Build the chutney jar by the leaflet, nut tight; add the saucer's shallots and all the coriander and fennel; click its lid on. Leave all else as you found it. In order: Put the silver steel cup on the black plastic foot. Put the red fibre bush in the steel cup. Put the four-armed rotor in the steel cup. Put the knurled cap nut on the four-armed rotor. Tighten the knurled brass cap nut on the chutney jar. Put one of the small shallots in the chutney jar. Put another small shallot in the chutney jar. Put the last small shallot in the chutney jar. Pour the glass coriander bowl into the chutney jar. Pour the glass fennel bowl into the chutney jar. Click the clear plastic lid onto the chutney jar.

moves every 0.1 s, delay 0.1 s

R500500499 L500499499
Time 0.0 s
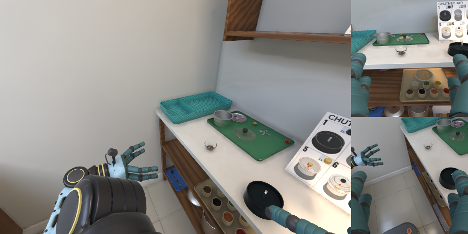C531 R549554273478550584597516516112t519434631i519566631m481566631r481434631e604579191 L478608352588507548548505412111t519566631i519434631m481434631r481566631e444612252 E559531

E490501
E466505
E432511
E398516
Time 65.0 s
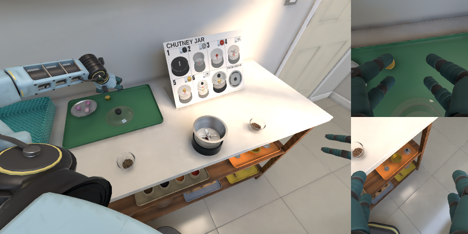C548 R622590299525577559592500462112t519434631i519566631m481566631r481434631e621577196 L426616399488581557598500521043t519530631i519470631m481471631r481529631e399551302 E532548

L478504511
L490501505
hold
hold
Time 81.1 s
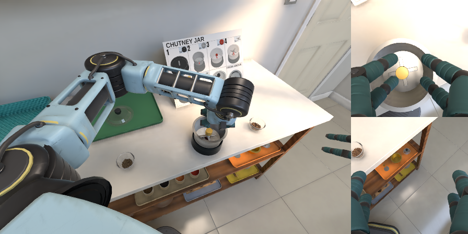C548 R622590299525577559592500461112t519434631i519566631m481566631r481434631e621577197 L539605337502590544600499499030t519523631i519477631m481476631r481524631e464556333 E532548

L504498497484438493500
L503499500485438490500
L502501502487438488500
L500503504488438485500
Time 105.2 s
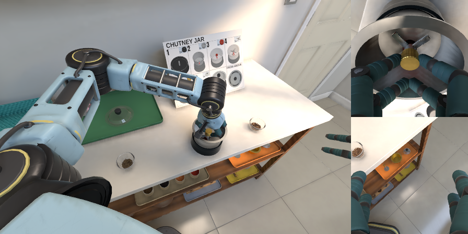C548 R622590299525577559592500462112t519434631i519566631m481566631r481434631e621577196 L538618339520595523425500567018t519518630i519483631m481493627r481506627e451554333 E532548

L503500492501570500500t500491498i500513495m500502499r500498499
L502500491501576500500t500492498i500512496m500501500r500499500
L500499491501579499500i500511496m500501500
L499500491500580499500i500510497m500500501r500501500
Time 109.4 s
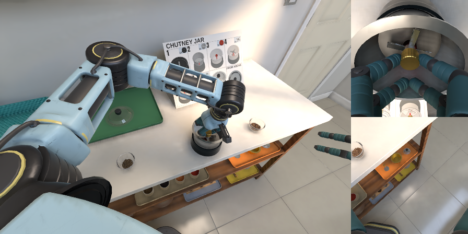C548 R622590299525577559592500462112t519406613i519593614m481593614r481407614e621577196 L534619340491595529404500471018t519518630i519483631m481492627r481507627e465550333 E532548

hold
R492500501502498499500t500513509i500487509m500487509r500513509 Lt500496499i501506498m500501500
R479502504505493498500 Lt500501500i500501500m500501500r500500499
R461507507509487497500 L498497500501498500500t500502500i500498500m500498500r500502500
R444513511513481496500t500502500i500496501m500497501r500504501 L498493499500494500500t500504500i500496500m500495500r500505500
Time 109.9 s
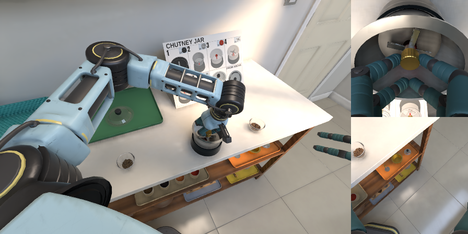C548 R619591300523575562594500465112t519417621i519584621m481584621r481416621e620578195 L534619340491595529404500471020t519519631i519482631m481492628r481507627e465550333 E532548

R432520513517477496500t500502501i500498501m500498501r500502501 L497490499500482500500t500504500i500496500
R426526514519474497500t500500499 L495489497500466500500t500502500
R424532514520473498500t500508504i500489506m500488506r500511506 L494490496500449500500m500492502r500508502
R424536514521472500500t500502501i500496502m500497501r500504502 L494492494500435500500i500499500m500491503r500509503
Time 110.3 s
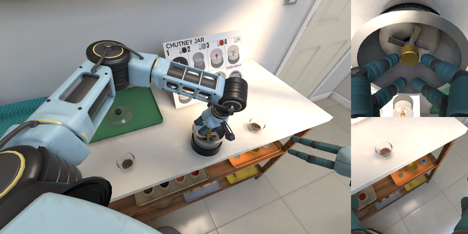C548 R600597304510563577599500487112t519419621i519581622m481581622r481419622e617584191 L533616339485595527413500452028t519523631i519478631m481488628r481512627e467550333 E532548

R425539514521472501500i500501499m500501499r500499499 L495493493500427500500i500499500m500491503r500509503
R425540514521472503500 L495496492500423500500r500506502
R426542514521472504500 L496498491500422500500t500501500m500496501r500504501
R426543514520473505500e477533509 L498499491500421500500
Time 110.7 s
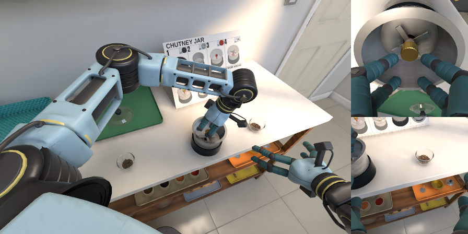C548 R577608309486545588599500516112t519421623i519579623m481579623r481421623e611593190 L532614337471595509470500405028t519522631i519477631m481479631r481521630e472552332 E532548

R427542514517478504500e468541514 L500499491500421500500e498506500
R427541514511485503500t500499500e449553514 L502500491500421500500
R433535514e438555514 L503499492500421500500
R444527515e440546514 L504499493500421500500
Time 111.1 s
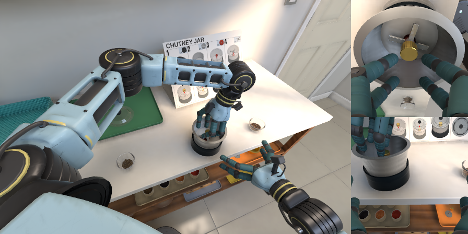C548 R555620314465529589593500537112t519420623i519580622m481580622r481420622e598607194 L532614334474595485550500413029t519523631i519477631m481477631r481522631e470554332 E532548

R458519519 L505499495499421500500
R471513525 L507500496499421500500
R479510530 L508500498499421499500
R483508533 L509499500499420499500
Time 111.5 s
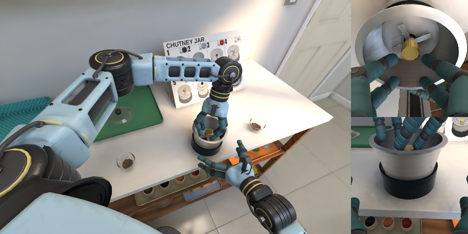C548 R542626320463528589592500539112t519420623i519580622m481580622r481420622e586616200 L535614332494595470598500479029t519523631i519477631m481477631r481522631e462555334 E532548

R485507533 L508499501499420499500
R486505531 L507499502499420499500
R489504525t500514509i500489508m500488508r500511508 L506499504499421499500e471494499
R493503515 L505499505499421499500e477491498
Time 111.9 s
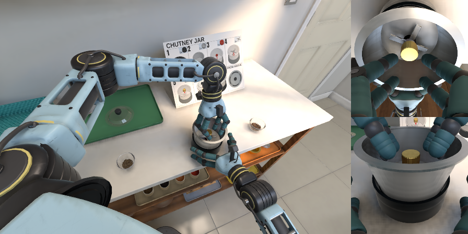C548 R537629330463528589592500539112t519420623i519580622m481580622r481420622e582617210 L538614333518595476581499559029t519523631i519477631m481477631r481522631e451555333 E532548

Rt500515507i500488508m500488508r500512508 L504498506499421499500e483489498
Rt500515502i500485504m500487504r500514504 L503499506499421499500e489491499
Rt500506500i500485502m500493502r500515502e499500501 L502498506499428498500e496491499
Rt500504500i500494501m500499500 L500499505499438498500
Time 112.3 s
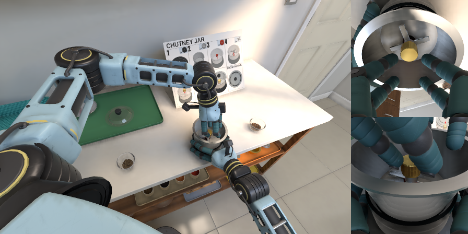C548 R536630333463528589592500539110t519439631i519565631m481568630r481434631e581617212 L539614335530595497511499599029t519523631i519477631m481477631r481522631e447552333 E532548

Rt500507502i500490504m500484505r500512504 L499499504500452499500
Rt500518504i500475507m500467508r500527507 L499499503500466499500
Rt500527503i500458505m500453506r500541506 L500499501500476500500
Rr500542505 L499499501500481500500
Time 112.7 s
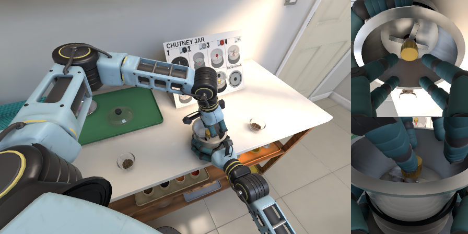C548 R536629333463528589592500539104t519442632i519562632m481567630r481436631e581617212 L539614337529595513461500592029t519523631i519477631m481477631r481522631e448551333 E532548

Ri500461504 L499499501500486500500
Rr500543504 L499499500500491500500
L499500500
hold
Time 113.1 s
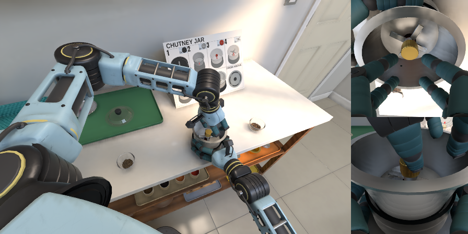C548 R536629333463528589592500539103t519442632i519562632m481566631r481436631e581617212 L539614338527595516448500585029t519523631i519477631m481477631r481522631e449550333 E532548

hold
hold
L499508498
L499515498
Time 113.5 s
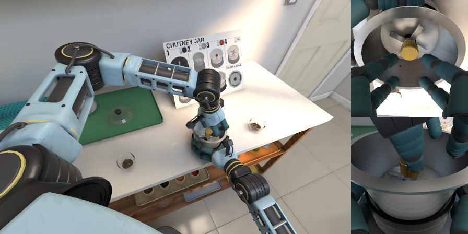C548 R536629333463528589592500539103t519442632i519562632m481566631r481436631e581617212 L539614338526595517447500585029t519523631i519477631m481477631r481522631e449550333 E532548

L499516498
Lt500496500i500505500m500505500r500496500
hold
Lt500496500i500505500m500505500
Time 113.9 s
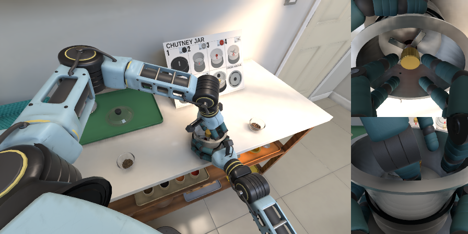C548 R536629333463528588592500539103t519442632i519562632m481566631r481436631e581617212 L539618338526595517447500585024t519521631i519480631m481480631r481520631e449552333 E532548

Lt500496500i500504500m500504500r500496500
Lt500497499i500506498m500506498r500495499
Lt500489496i500517493m500517493r500484494
L500499499500501500500t500483492i500527486m500525487r500475488
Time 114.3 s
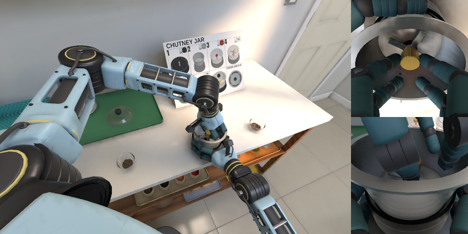C548 R536629333463528589592500539103t519442632i519562632m481566631r481436631e581617212 L539618338526595517447500585020t519519631i519482631m481485630r481516630e449552333 E532548

L500499499500507500500t500484493i500524488m500519490r500481490
L501499498500517500500t500485495i500523490m500511495r500489495
Ri500462504 L501499496500532500500t500486495i500522491m500509496r500491496
Re500500501 L501499494500547500500t500487496i500521492m500508497r500492497e493501499
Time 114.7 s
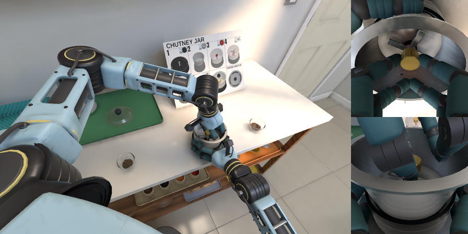C548 R536629333463528589592500539103t519442632i519562632m481566631r481436631e581617212 L539618337528595513459500591017t519518630i519484630m481495626r481506627e448553333 E532548

L500499492500561500500i500520492m500507497r500493497e495502498
L499499491500571500500t500488496i500518492m500506497r500494497
L498499491500577499500t500489497i500516494m500504498r500495498
L496500491500579499500t499490497i500515494m500503499r500497499
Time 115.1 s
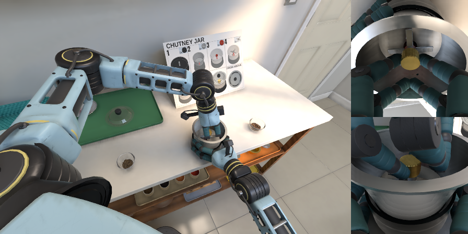C548 R536629333463528589592500539103t519442632i519562632m481566631r481436631e581617212 L539619335529595492526500597018t519518630i519484631m481495627r481507627e448554333 E532548

L495500491500580499500t499491497i500513495m500502499r500498499
L493500492500581499500t499492497m500501499r500499499
L492500493500581499500t500492498i500512496m500501500r500499500
Ri501463504m501456505r501543504 L492500495500581500500t500493498i500511496m500500501
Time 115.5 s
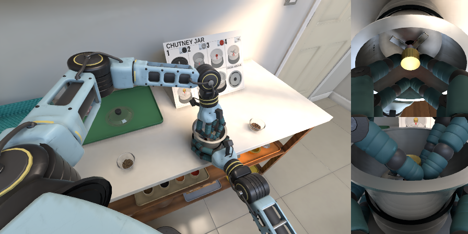C548 R536629333463528589592500539103t519442632i519562632m481566631r481436631e581617212 L537619332514595472589500545018t518519630i519484631m481494627r481508627e454557334 E532548

L491500497500581500500t500492498m500501500
L491500499500580500500e538496498
Re500501502 L492500500500578500500t500493498m500501499r500500499
L492499502500573500500i500510496m500499500
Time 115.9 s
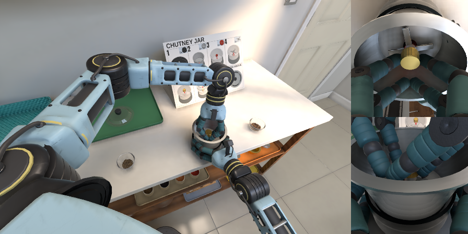C548 R536628333463528589592500539103t519442632i519562632m481566631r481436631e581617212 L534618332489595471593499463018t519518631i519483631m481494628r481508628e465555333 E532548

L494499503501559500500t500495498r500501500
L496500504501543500500t500496499i500510497
L499500503501529500500
Rt499525503i501464504m501457505r501543504 L500500502501521500500t500496499i500511496
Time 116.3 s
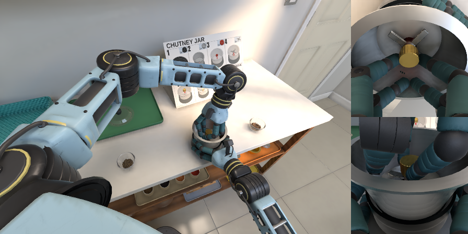C548 R537629334463528589592500538103t519442632i519562632m481566631r481437632e581617212 L532618333476595479563499423018t519517630i519482631m481493628r481509628e470554333 E532548

L500500501
Ri501464504m501456505r501543504
L500500500501503500500
hold
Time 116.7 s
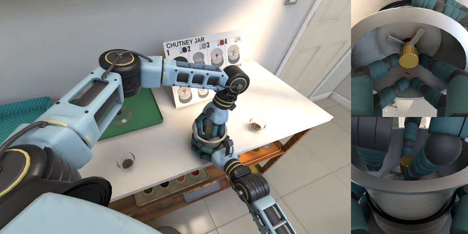C548 R536629333463528589592500538103t519443632i519562632m481566631r481437632e581617212 L532618333474595483552499415019t519517630i519482631m481493628r481509628e471554332 E532548

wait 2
Lt500498499i500506498
Lt500499500i500499500
Lt500502500i500498500m500498500r500502500
Lt500505500i500496500m500495500r500505500
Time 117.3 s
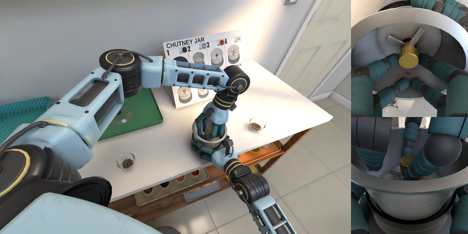C548 R536629333463528589592500539103t519443632i519562632m481566631r481436632e581617212 L532618333473595483551499414020t519517630i519480632m481493628r481509628e471554332 E532548

Lt500505500i500496500m500495500r500505500
Lt500503500
Li500499500m500492502r500507502
Lm500491503r500508503
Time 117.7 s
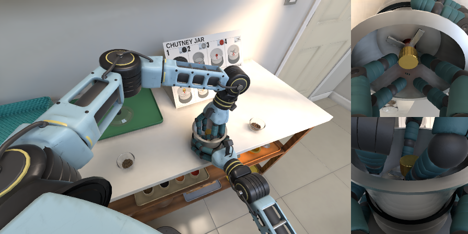C548 R536629333463528589592500539103t519443632i519562632m481566631r481436632e580617212 L532618333473595484551500414029t519522630i519476632m481487628r481514628e471554332 E532548

L500497499500498500500t500501501m500491503
L500492499500495500500r500505502
L501489498500485500500m500496501r500503501
L501489497500472500500
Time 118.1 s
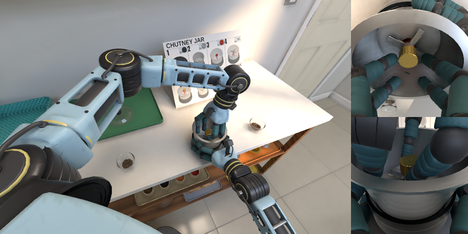C548 R536629333463528589592500539103t519443632i519562632m481566631r481436632e580617212 L532617333474595483555500417030t519523631i519476632m481479631r481521631e471554332 E532548

L502490496500462500500r500502500
Ri501465504m501455505r501543504 L503491496500457500500
L503493497500463500500
Ri501465504m501456505r501543504
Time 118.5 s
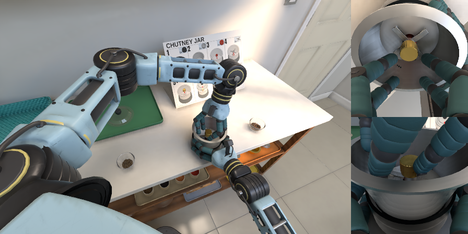C548 R536629333463528589592500539103t519443632i519562632m481566631r481436632e580617212 L533614332483595474584500445030t519523631i519476632m481477631r481523631e467553333 E532548

hold
hold
hold
hold
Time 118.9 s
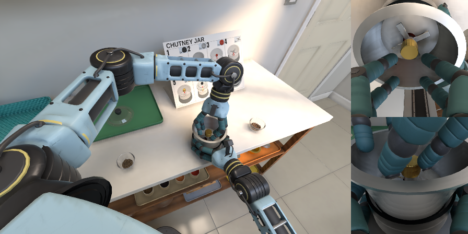C548 R536629333463528589592500539103t519443632i519562632m481566631r481436632e580617212 L534614332486595473589500454030t519523631i519476632m481477631r481523631e466553333 E532548

hold
L500508500
L500516500
L500516500
L500511500t500494500i500506500m500505500r500495500
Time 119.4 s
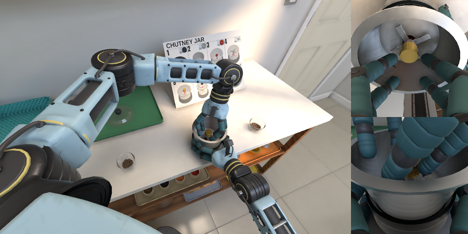C548 R536629333463528589592500539103t519443632i519562632m481566631r481436632e580617212 L534617332485595472589500454030t519523631i519476632m481477631r481523631e467555333 E532548

hold
Rt499526503i501465504m501455505r501543504 Lt500494500i500506500m500505500r500495500
L499500499t499498499i500504499m500502499r500498499
Lt499495497i500510496m500508497r500492497
Lt500491496i500516494m500513495r500487495
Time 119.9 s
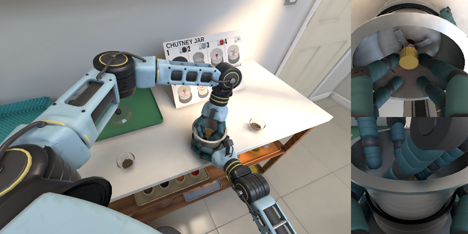C548 R536629333463528589592500539103t518443632i519562632m481566631r481436632e580617212 L534618332485595472589500454021t519518631i519480632m481482631r481518631e467555333 E532548

L499500499500501500500
L499499500500508499500t500489497i500518493m500511496r500489496
L498499500500517499500t500490497i500517493m500505498r500495498
L498499501500522499500t500491497i500516494m500502499r500498499
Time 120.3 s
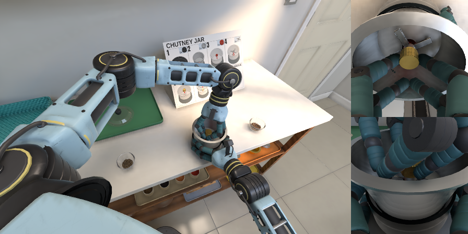C548 R536629333463528589592500539103t518443633i519562632m481566631r481436632e580617212 L534618332485595473588500452018t519517630i519482631m481493627r481507627e467556333 E532548

L498499501500523500500t500492497i500514495m500500499r500499500
Ri501466504m501455505r501542504 L498499501500517500500t500494498i500512496m500498501r500502501
Li500511496m500498501
Lt499495498m500498501r500502501
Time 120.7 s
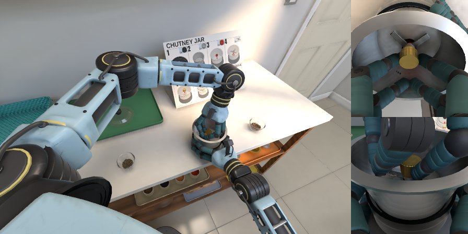C548 R536629333463528589592500539103t518443633i519562632m481566631r481437632e581617212 L533618333480595476576499434018t519517630i519482631m481493627r481507627e469555333 E532548

Li500511496r500502501
hold
hold
Lt500488496i500520491m500509496r500491496
Lt500481492i500531484m500519490r500481489
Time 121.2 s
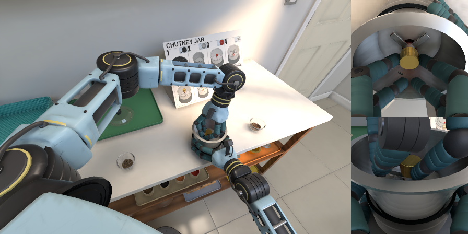C548 R536629333463528589592500539103t518443633i519562632m481566631r481436632e580617212 L533618333479595477573499432019t518517630i519482631m481491628r481509628e469555333 E532548

L500499499500504500500t500479490i500534481m500521488r500479487
L499499500500512500500t500477489i500535480m500520488r500480487
L498499500501519500500t500478490r500480488
L498499501501524500500
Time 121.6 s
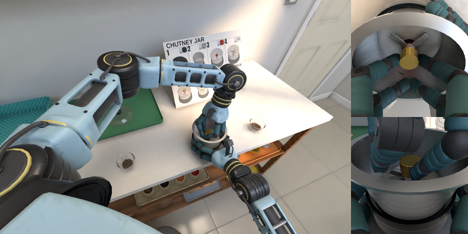C548 R536629333463528589592500539103t518443633i519562632m481566631r481436632e580617212 L532618333477595479567500426017t519516630i519482631m481495626r481506626e470555332 E532548

L498499502501525500500
L498499502500524500500
L499499501500519500500
hold
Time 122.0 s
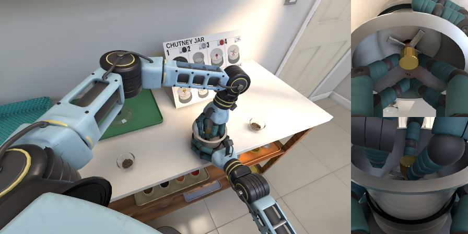C548 R536629333463528589592500538103t518443633i519562632m481566631r481436632e580617212 L532618334473595486547500411016t519515630i519482631m481495626r481506627e472555332 E532548

hold
hold
hold
hold
hold
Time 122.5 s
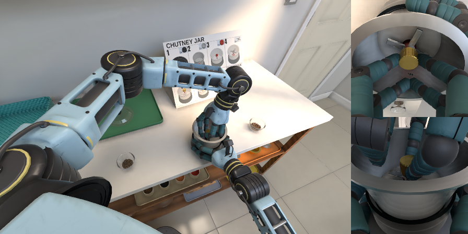C548 R536629333463528589592500538103t518443633i519562632m481566631r481436632e580617212 L532618334472595487543500410016t519515630i519482631m481495626r481506627e472555332 E532548

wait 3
L500499499500507500500
L500499500500513500500
L500499501500517500500
L500499501500517499500
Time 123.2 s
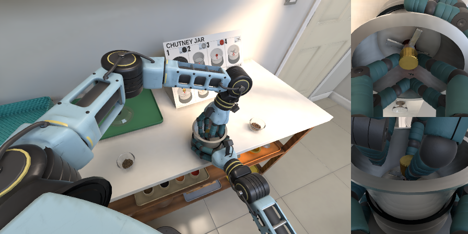C548 R536629333463528589592500538103t518443633i519562632m481566631r481436632e580617212 L532618334471595489537500407016t519515630i519482631m481495626r481506627e473554332 E532548

L499499500500513499500
hold
L500499499500504500500
hold
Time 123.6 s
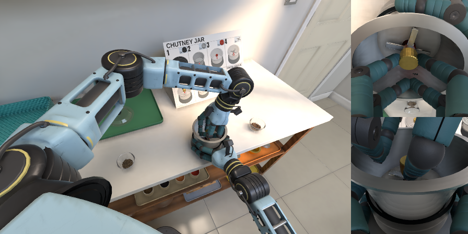C548 R536629333463528589592500538103t518443633i519562632m481566631r481436632e580617212 L532618335471595492525500403016t519515630i519482631m481495626r481506627e472554332 E532548

hold
hold
L500499500500507500500
L500499500500513500500
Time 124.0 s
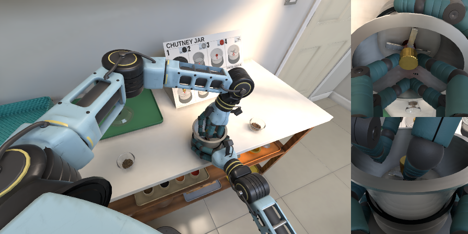C548 R536629333463528589592500538103t518443633i519562632m481566631r481437632e580617212 L532618335470595493524500403016t519515630i519482631m481495626r481506627e473554332 E532548

L500499501500517500500
L500499501500517500500
Rt500526502i501467504m501454505r501542504 L500499500500513500500
Ri501467504m501453504r501542504 Lt499480492i500536479
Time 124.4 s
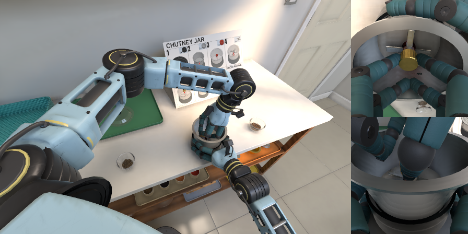C548 R536629333463528589592500538103t519443633i519562632m481566631r481436632e580617212 L532618335469595498508500400016t519515630i519482631m481495626r481506627e473554332 E532548

hold
Ri501467504m501454504r501543504
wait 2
Rt500513502i500484503m500477505r500521504 Lt500490496i500520492m500510495r500490495
Rt500499500i500499500m500499500r500499500 Lt500500499i500501500m500501500r500501500
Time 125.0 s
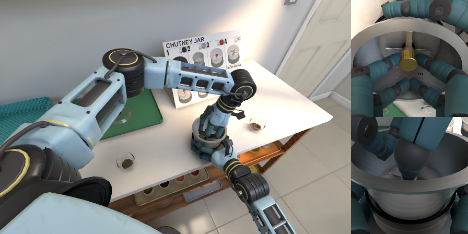C548 R536629333463528589592500539103t519443633i519562632m481566631r481436632e580617212 L532618335469595498505500400016t519514630i519482631m481495626r481506627e473553332 E532548

Rt500498500i500502500m500502499r500498499 Lt500502500i500498500m500498500r500502500
Rt500496500i500504499m500504498r500496498 Lt500504500i500496500m500496500r500504500
Rt500487496i500510495m500509495r500490494 Lt500507500i500495499m500490501r500508501
Rt499479489i500517489m500515490r500484489 Lt499508501i500495499m500488503r500511503
Rt499481489i500514491m500509494r500490493 Lt499504501i500498500m500488504r500511503
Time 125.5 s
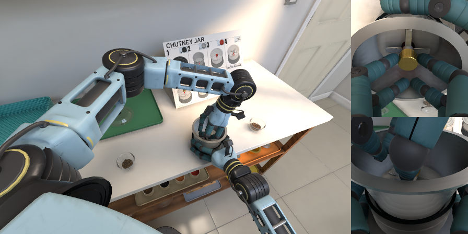C548 R536629333463528588592500539112t519434631i519570629m481572627r481429628e580617212 L532618335469595498504500400027t519520630i519477631m481489627r481512628e473553332 E532548

Rt500491494i500507496r500495497 Li500501500m500491503r500508503
Lm500494502r500505502
Rt500501501i500499501 Lr500503501
hold
